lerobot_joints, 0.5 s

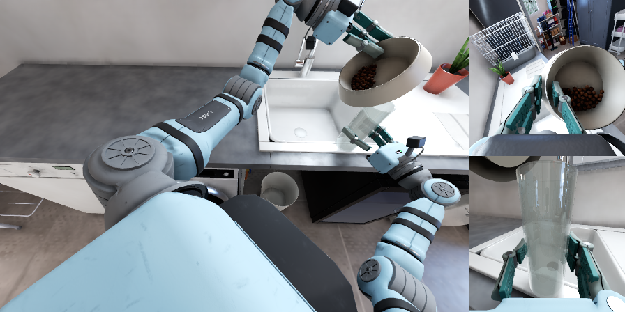R joints 43 -6 61 75 -64 107, 592 46 998, 41 91 -6, 91 -41 0, 63. L joints 73 15 66 68 -92 -59, 606 137 1199, 48 -81 -34, -86 -37 -34, 18. Torso joints 307. Camera 69 52 1375, 38 40 -83, 73 -68 0
{"right_j1.pos": 42.8, "right_j2.pos": -6.3, "right_j3.pos": 60.9, "right_j4.pos": 74.7, "right_j5.pos": -64.3, "right_j6.pos": 107.2, "right_grip.pos": 52, "left_j1.pos": 72.6, "left_j2.pos": 15.4, "left_j3.pos": 65.7, "left_j4.pos": 68.1, "left_j5.pos": -91.6, "left_j6.pos": -59.2, "left_grip.pos": 15, "t1.pos": 307.5}

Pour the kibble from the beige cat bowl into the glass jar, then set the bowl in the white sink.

{"right_j1.pos": 42.8, "right_j2.pos": -6.4, "right_j3.pos": 61.1, "right_j4.pos": 74.7, "right_j5.pos": -64.4, "right_j6.pos": 107.3, "right_grip.pos": 44, "left_j1.pos": 77.3, "left_j2.pos": 4.9, "left_j3.pos": 52.4, "left_j4.pos": 61.5, "left_j5.pos": -74.4, "left_j6.pos": -66.4, "left_grip.pos": 0, "t1.pos": 307.5}
